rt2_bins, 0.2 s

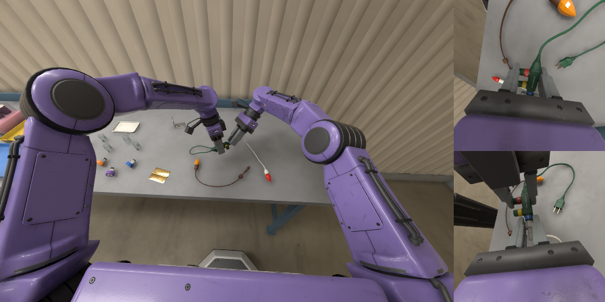R 571 3 112, -44 54 -71, 89 37 -27, 17. L 536 56 105, -19 -23 -95, 89 36 -27, 39. Camera 127 4 593, 63 3 -78, 5 -100 0

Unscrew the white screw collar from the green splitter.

0 126 128 128 141 99 132 222 128 128 128 128 128 128 175
